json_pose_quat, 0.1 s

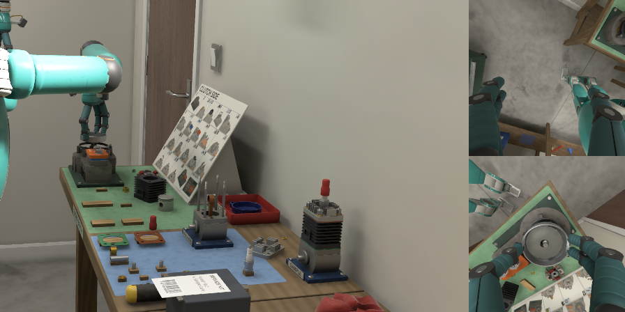R 465 107 123, 2 1 -100, 82 57 2, 68, tips 0 -45 146, 12 40 147, -12 41 146. L 309 407 303, 0 0 -100, 0 -100 0, 126, tips 0 75 145, 12 -74 147, -12 -74 147. Base. Camera -516 -1712 544, 63 75 -22, 77 -63 6
{"right": {"position": [0.465, 0.107, 0.123], "rotation": [0.008, 0.464, 0.886, 0.009], "gripper": 0.068, "thumb": [0.000, -0.045, 0.146], "index": [0.012, 0.040, 0.147], "middle": [-0.012, 0.041, 0.146]}, "left": {"position": [0.309, 0.407, 0.303], "rotation": [0.000, -1.000, 0.000, 0.000], "gripper": 0.126, "thumb": [0.000, 0.075, 0.145], "index": [0.012, -0.074, 0.147], "middle": [-0.012, -0.074, 0.147]}, "base": [0.000, 0.000, 0.000]}

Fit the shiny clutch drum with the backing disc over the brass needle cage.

{"right": {"position": [0.463, 0.107, 0.120], "gripper": 0.054, "thumb": [0.000, -0.027, 0.144], "index": [0.012, 0.026, 0.145], "middle": [-0.012, 0.026, 0.144]}, "left": {"position": [0.308, 0.407, 0.303]}}
